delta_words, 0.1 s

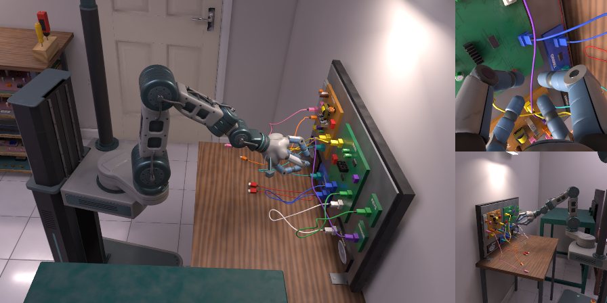R 320 802 984, 87 47 16, -33 29 90, 33, tips 0 -26 158, 26 0 158, 0 26 157, -27 0 157. Base. Camera 1068, 6 62 78, 100 -9 0

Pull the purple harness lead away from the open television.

R right 3 away 3 cw 1 close 1t500502500i498500499m500499499r501500499 B500500500
